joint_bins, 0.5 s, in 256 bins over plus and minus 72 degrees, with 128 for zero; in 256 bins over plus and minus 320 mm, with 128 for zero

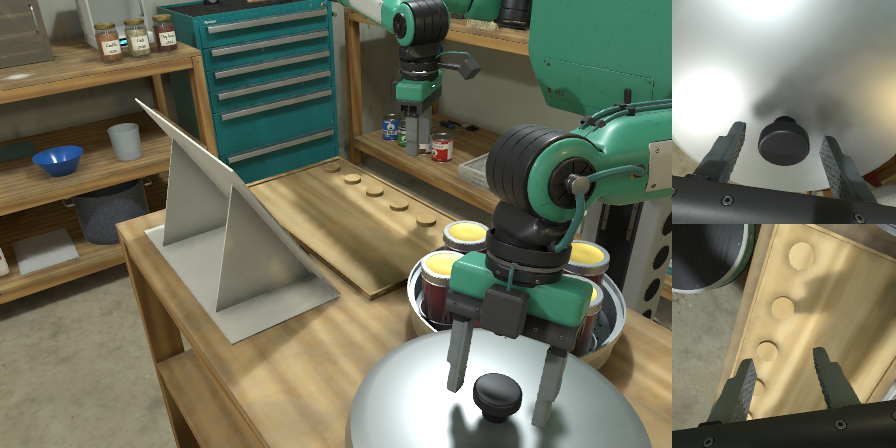R joints 103 34 -101 116 -82 82 140, 492 -101 949, 0 0 -100, 87 50 0, 53. L joints 89 35 -88 55 78 -79 -138, 818 383 929, 24 10 -97, -38 93 1, 70. Torso joints 574. Base. Camera 1136 624 1326, -47 -74 -49, -83 56 -5

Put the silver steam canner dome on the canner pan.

128 128 128 128 128 128 128 123 128 128 128 127 128 128 128 71 128 128 128 128
